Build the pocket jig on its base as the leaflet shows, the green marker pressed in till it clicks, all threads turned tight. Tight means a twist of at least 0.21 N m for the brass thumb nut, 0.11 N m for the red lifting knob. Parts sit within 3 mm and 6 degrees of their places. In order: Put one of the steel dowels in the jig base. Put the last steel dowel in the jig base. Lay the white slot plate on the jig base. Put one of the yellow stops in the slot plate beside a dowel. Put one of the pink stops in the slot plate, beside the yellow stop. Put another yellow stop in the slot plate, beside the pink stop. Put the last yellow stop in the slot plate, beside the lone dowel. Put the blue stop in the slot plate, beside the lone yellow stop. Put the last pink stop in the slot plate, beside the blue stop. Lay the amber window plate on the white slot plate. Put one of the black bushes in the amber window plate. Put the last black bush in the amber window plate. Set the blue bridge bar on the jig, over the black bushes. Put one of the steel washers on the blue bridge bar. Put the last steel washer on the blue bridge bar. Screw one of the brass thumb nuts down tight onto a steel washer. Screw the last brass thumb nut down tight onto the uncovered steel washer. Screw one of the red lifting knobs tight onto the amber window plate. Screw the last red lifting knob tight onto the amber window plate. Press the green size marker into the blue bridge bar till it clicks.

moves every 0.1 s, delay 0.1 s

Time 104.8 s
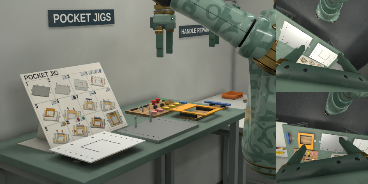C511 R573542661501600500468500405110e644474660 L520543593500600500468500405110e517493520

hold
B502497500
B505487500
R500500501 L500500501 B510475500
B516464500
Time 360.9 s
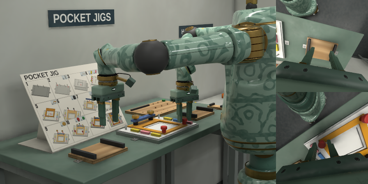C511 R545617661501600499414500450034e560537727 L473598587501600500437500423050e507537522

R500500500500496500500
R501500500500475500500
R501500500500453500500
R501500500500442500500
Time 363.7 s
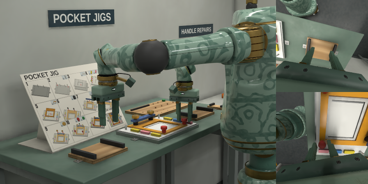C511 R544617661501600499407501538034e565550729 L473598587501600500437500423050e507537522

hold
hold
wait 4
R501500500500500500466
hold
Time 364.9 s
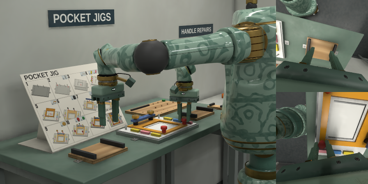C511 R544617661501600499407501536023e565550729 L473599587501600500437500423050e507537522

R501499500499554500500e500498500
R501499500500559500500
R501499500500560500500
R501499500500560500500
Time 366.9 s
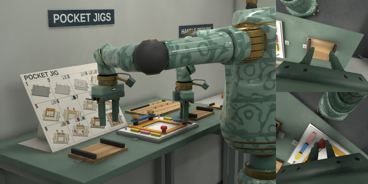C511 R545617661502600499506499400023e561540728 L473598587501600500437500423050e507537522

R500499500500560500500
R500499500500560500500
R500499500500547500500
R500499500500523500500
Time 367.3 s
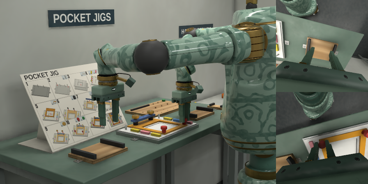C511 R545617661501600499426500433023e560538727 L473598587501600500437500423050e507537522

hold
hold
R501499500500500500511
hold
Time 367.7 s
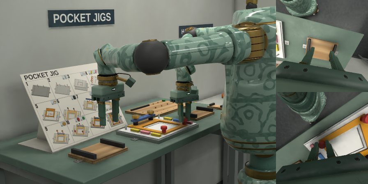C511 R545617661501600499414500449023e560537727 L473598587501600500437500423050e507537522

hold
R500500500
R500500500500496500500
R500500500500475500500
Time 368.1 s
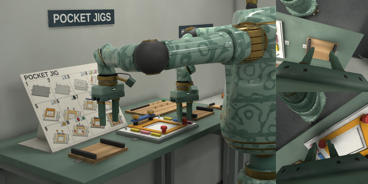C511 R545617661501600499414500449034e560537727 L473598587501600500437500423050e507537522

R501500500500453500500e503507502
R501500500500442500500
R501499500500440500500
R500499500500440500500
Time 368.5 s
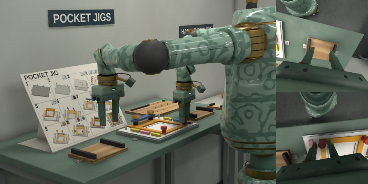C511 R545617661501600499456499410034e561539727 L473598587501600500437500423050e507537522

R500500500500440500500
R501500500500440500500
R501500500500440500500
R501500500500440500500
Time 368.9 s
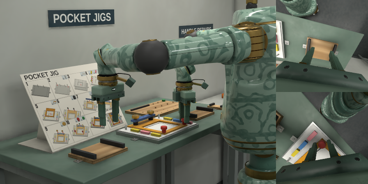C511 R545617661501600499542498409034e561541728 L473599587501600500437500423050e507537522

R500499500500440500500e503508502
R500499500500440500500
R501500500500440500500
R501500500500440500500
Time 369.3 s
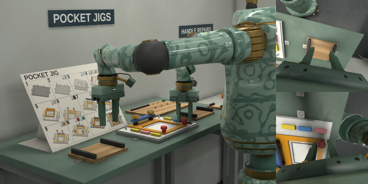C511 R545617661502600499597498477034e562544728 L473599587501600500437500423050e507537522

R500500499500440501500
R500500500500441501500
R500499500500440500500
R500499500500440500500
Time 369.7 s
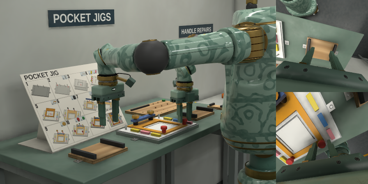C511 R545617661501600499579500562034e563546729 L473598587501600500437500423050e507537522

R500500500500440500500
R501500500500440500500e504508501
R501500500500440500500
R501500500500440500500
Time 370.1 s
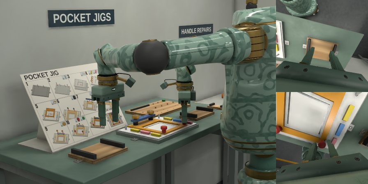C511 R545617661501600499501501600034e564548729 L473598587501600500437500423050e507537522

R500500499500444500500
R500499499500465500500
R500499500500487500500
hold
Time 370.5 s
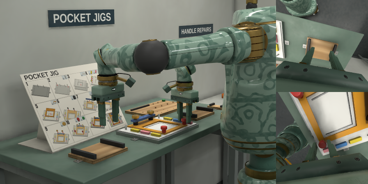C511 R545617661501600499433501574034e565550729 L473599587501600500437500423050e507537522

hold
R501500500499501500466
hold
hold
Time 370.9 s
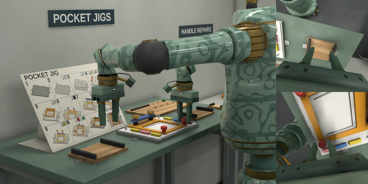C511 R545617661501600499431502573029e565550729 L473598587501600500437500423050e507537522

hold
R501499499500504500500
R501499499500525500500
R501499499500547500500
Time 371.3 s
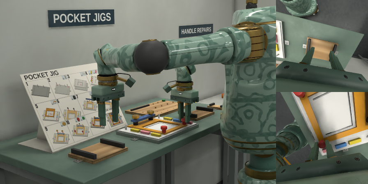C511 R545617661501600499433502574023e565550729 L473599587501600500437500423050e507537522

R501499499500558500500
R501499500500560500500
R501499500500560500500
R501499500500560500500
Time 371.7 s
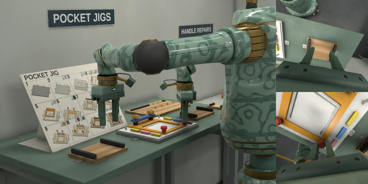C511 R545617661501600499506501600023e564548729 L473599587501600500437500423050e507537522

R501499500500560500500
R501499500500560500500
R501499500500559500500
R501499500500560500500
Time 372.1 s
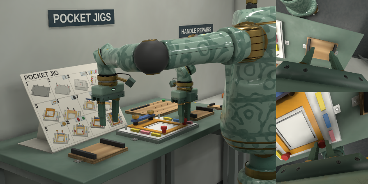C511 R545617661501600499581500558023e563545729 L473599587501600500437500423050e507537522

R501499500500560500500e499498500
R501499500500560500500
R501499500500560500500
R501499500500561500500
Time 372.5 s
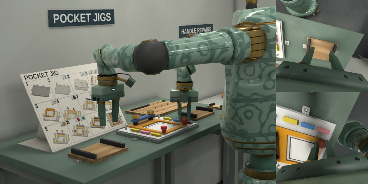C511 R544618661501600499596499473023e562544728 L473599587501600500437500423050e507537522

R501499500500561500500
R501499499500561500500
R501499500500561500500
R501500500499562500500
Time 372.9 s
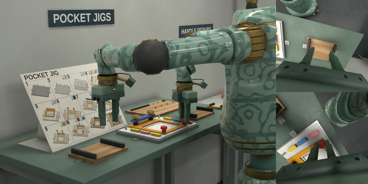C511 R545617661501600500540499408024e561541728 L473598587501600500437500423050e507537522

R500500500499562501500
R500500500500561500500
R500500500500561500500
R500500501500558500500
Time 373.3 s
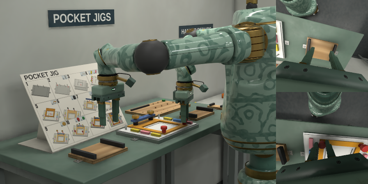C511 R545617661501600499453499412024e560539727 L473598587500600500437500423050e507537522

R500499501500537500500
hold
hold
hold
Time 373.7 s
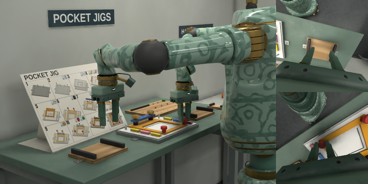C511 R545617661501600498414500448023e560537727 L473599587501600500437500423050e507537522

R501500500501501500512
hold
hold
R500499500
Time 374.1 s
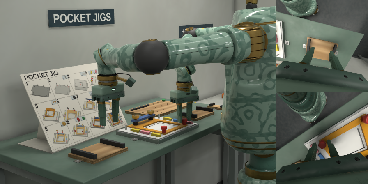C511 R545618661501600499414501449035e560537727 L473598587501600500437500423050e507537522

hold
hold
R500493502
R500482506
R498479519e518488518
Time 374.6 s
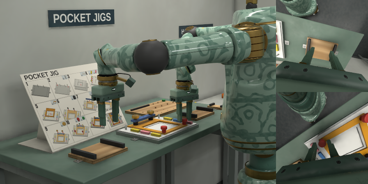C511 R545615662501600499414501449035e560536727 L473599587501600500437500423050e507537522

R496485537e533492529
R495493551
R495497556
R495500556
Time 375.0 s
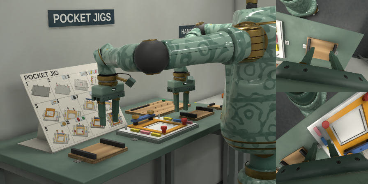C511 R543610678501600499414500449035e572532737 L473598587501600500437500423050e507537522

R494501556
R494501557
R494501557
R494501556
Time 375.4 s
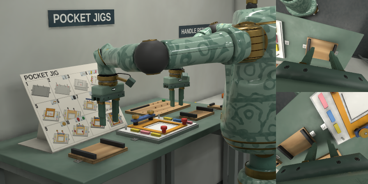C511 R540610703501600498414500449035e591532746 L473598587501600500437500423050e507537522

R495501556
R495501556
R494502556
R494502556
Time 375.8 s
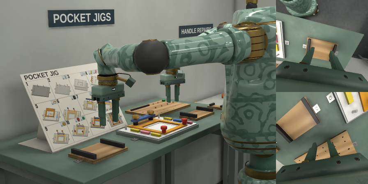C511 R537611727500600498414499449035e601533749 L473598587500600500437500423050e507537522

R494501555
R494501555
R493501555
R493502555
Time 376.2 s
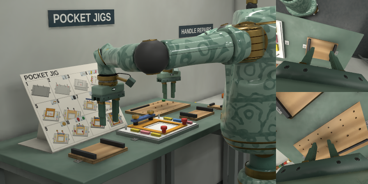C511 R535612751500600498414499449035e603535749 L473598587500600500437500423050e507537522

R494502555
R494503553e476504495
R493505550
R493508541501499501500
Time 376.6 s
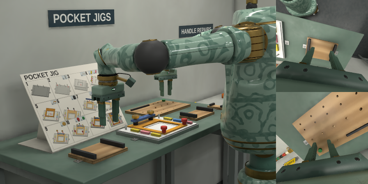C511 R532613775500600498414499449035e596537747 L473598587500600500437500423050e507537522

R496513527
R497512514
R498506505
hold
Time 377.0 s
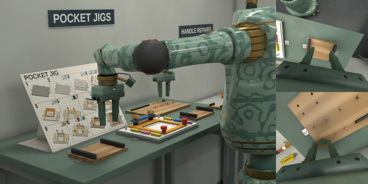C511 R531618786499600499414498449035e586542743 L473598587500600500437500423050e507537522

R500499499500500500500
hold
hold
R499505500500500500494
R500510500
